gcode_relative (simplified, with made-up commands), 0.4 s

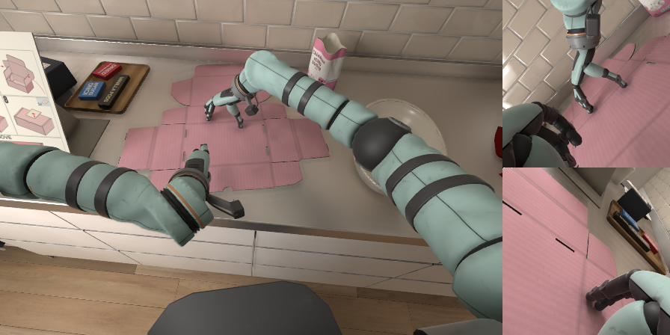R 607 2 13, 1 1 -100, 41 91 2, 81, tips 14 -8 103, 18 89 104, 3 90 105. L 404 50 58, 31 -2 -95, -95 2 -31, 31, tips 13 -9 91, 13 -70 91, 5 -36 63. Base. Head -7 50. Camera 121 -9 485, 56 -8 -83, -12 -99 1

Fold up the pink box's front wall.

T1 G91 G1 X0.0 Y0.0 Z0.0 A0.0 B0.0 C0.0 S69.3
T1 M100 (thumb) -0.9 -0.2 -0.4
T1 M100 (middle) 0.6 -0.5 0.9
T2 G91 G1 X2.0 Y0.2 Z-47.1 A0.3 B-0.2 C-0.5 S31.3
